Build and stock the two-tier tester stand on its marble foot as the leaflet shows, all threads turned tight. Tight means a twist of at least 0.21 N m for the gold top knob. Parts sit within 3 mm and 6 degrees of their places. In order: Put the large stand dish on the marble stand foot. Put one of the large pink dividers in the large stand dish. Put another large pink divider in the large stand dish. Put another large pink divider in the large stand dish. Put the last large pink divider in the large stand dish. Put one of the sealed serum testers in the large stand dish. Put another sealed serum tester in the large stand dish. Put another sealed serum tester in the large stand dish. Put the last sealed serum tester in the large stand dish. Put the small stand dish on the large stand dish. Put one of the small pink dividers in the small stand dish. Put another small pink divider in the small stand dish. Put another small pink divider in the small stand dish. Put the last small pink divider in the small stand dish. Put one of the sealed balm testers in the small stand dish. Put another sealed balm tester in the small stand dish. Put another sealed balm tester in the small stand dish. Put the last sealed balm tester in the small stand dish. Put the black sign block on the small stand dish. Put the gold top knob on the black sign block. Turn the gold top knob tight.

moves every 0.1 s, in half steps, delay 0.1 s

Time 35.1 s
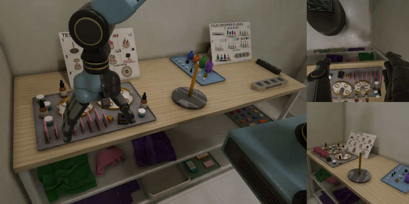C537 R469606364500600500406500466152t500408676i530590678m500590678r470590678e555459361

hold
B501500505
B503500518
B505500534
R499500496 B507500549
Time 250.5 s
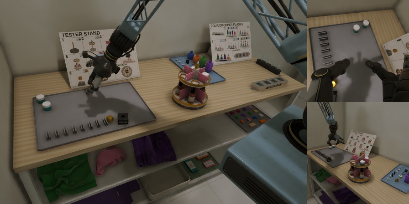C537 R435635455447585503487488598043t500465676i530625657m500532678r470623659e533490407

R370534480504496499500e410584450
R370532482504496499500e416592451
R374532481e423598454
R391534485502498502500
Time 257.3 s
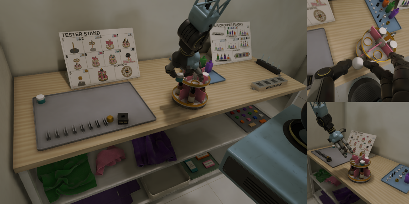C537 R544616468507586551599490505029t500473675i530596676m500525678r470594676e571454389

R579510544500514498500
R560514542
R543512532
R525508521
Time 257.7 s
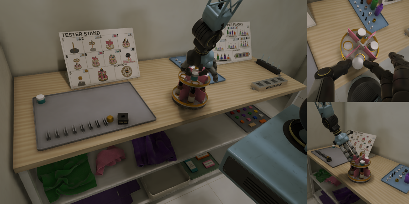C537 R561617476513586550599489494029t500473675i530596676m500525678r470594676e575455394

R511504509
hold
hold
hold
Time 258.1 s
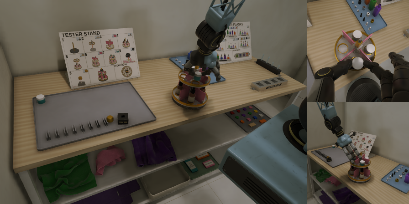C537 R565619479513586550599489494029t500473675i530596676m500525678r470594676e575456396

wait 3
R498508502
R499516504500500502500
R499522504
R498522502
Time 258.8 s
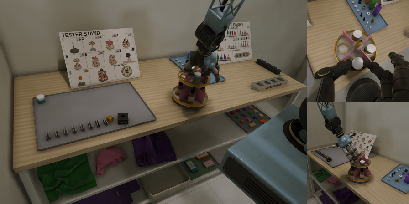C537 R564620479513586550599489494029t500473675i530596676m500525678r470594676e574457398

R498518500
R498514500
R502512500
R502512500
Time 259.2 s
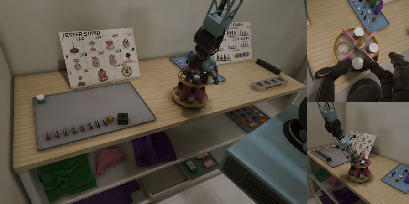C537 R564624479512586550599489494029t500473675i530596676m500525678r470594676e573459401

hold
hold
hold
hold
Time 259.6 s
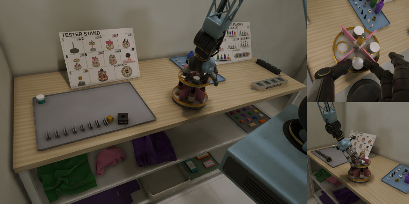C537 R564626479512586550599489494029t500473675i530596676m500525678r470594676e572460403

hold
Rt500507498m500489497
Rt500501500m500499500
Rt500499500m500501500
hold
Rt500499500
Rt500499500m500501500
Rt500496500m500503500
hold
Ri500504498r500504498
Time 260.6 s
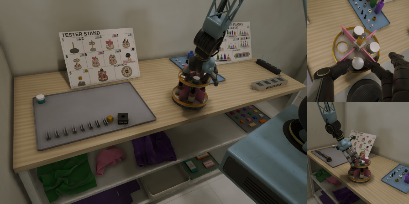C537 R564626479512586550599489494035t500470676i530596676m500528678r470594676e572460403

Rt500499500i500515491r500517491
Ri500515491r500517491
Ri500512493
hold
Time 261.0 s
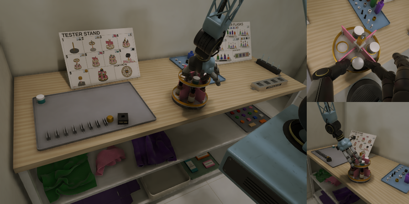C537 R564626479512586550599489494039t500467676i530607669m500530678r470607670e572460403

hold
R499486494t500499500i500504497m500502500r500505497
R496470486t500498500i500508494r500509494
R483454478i500509493m500502500r500510493
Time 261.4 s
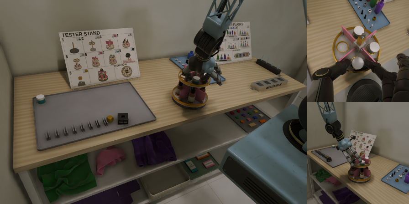C537 R564625479512586550599489494040t500467676i530613666m500530678r470613666e573459402

R460452477i500508494r500507494
R425458482498496500500i500505496r500504496
R393468485498492500500r500504496
R375490487500480500500i500501499
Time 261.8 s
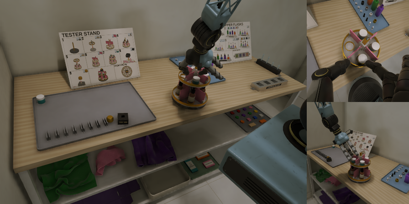C537 R556615475511586550599490495043t500466676i530624658m500532678r470621661e574454392

R371512488502468500500
R373524487502462500500
R375526489502460500500
R375526489502460502500
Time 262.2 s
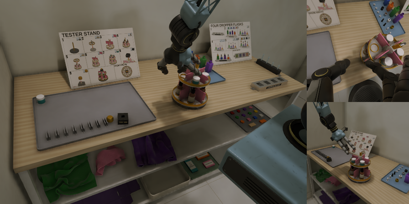C537 R529616472502586552598489514043t500466676i530624657m500532678r470620661e566457392

R373526487503460504500
R373526487503460504500
R373526489502460502500
R373526489502460502500
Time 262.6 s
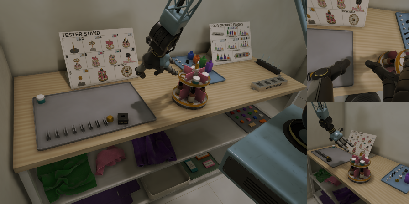C537 R502622470487585552591489541043t500466676i530624657m500532678r470620661e556464395

R373526489503460504500
R373524489503458504500
R374524491503458504500
R374524491503460504500
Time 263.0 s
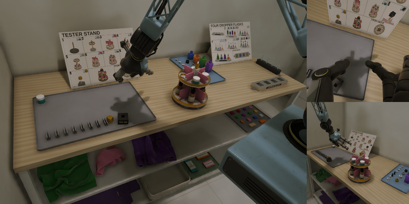C537 R476627468473584547575488565043t500466676i530624657m500532678r470620661e545472398

R374526491501460504500
R374526491501460504500
R374526491503460504500
R372526492503460504500
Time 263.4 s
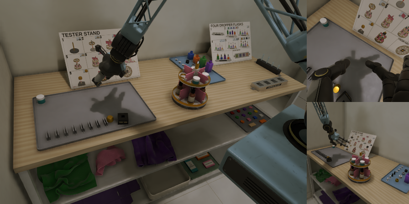C537 R449633466459583538554488583043t500466676i530624657m500532678r470620661e535483401

R372526492501460504500
R372526494501460504500
R374528495501460504500
R374528495501460504500
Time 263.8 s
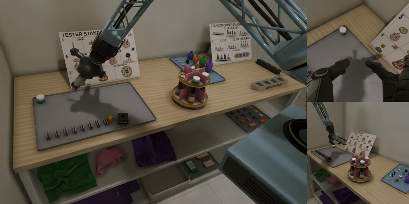C537 R421638464449582525528488595043t500465676i530624657m500532678r470620661e522497400

R376528493501462504500
R384526494501464504500e455602512
R393522497501466504500
R403524497501470504500
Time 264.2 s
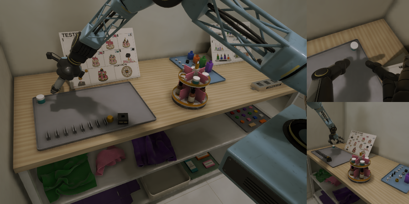C537 R395643462443582510501488599043t500465676i530624657m500532678r470620661e510517401

R417530499501474504500
R443532500501482504500
R474530504
R497522505
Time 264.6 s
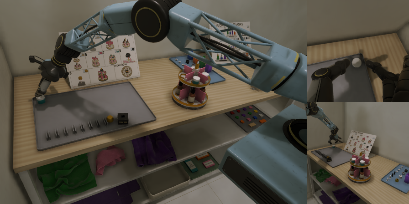C537 R377649460441581499482488598043t500465676i530624657m500532678r470620661e504540403

hold
R503502504500500502500
hold
hold
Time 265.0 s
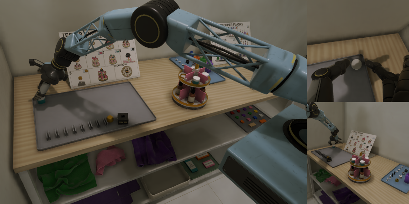C537 R377652460440580499482488598043t500465676i530624657m500532678r470620661e504543404

hold
hold
R502510500
R502522500
R500530500
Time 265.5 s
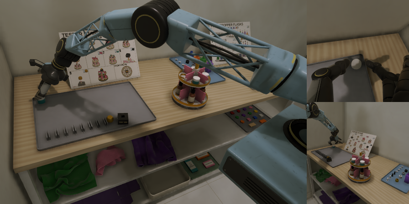C537 R377653461440580499482487598043t500465676i530624657m500532678r470620661e504543405

R500530500
R502526500
R502518500
R500508500500500500500
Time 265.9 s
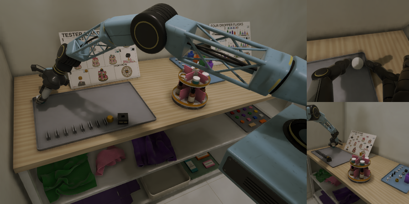C537 R377659461440580499482488597043t500465676i530624657m500532678r470620661e504548405

R500502500
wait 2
Rt500504500m500496500
Rt500505500m500495500
Rt500505500m500495500
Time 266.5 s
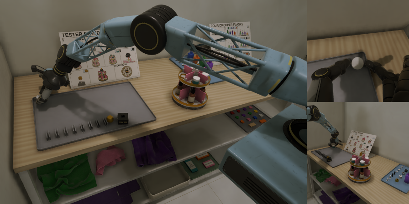C537 R377660461440580499482488597042t500466676i530624657m500532678r470620661e504549406

Rt500505500m500495500
Rt500505500m500495500
Rt500501500m500499500
Rt500505498i500497502m500491497r500503497
Rt500510496i500493506m500483493r500499501
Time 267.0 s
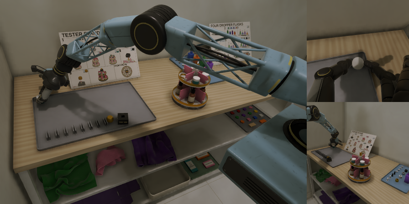C537 R377659461440580499482488597032t500471676i530624657m500527679r470620661e504549406

Rt500514495i500493506m500477491r500495504
Ri500492506m500479492r500493505
Rt500514496i500492506r500493506
Ri500492506r500492505
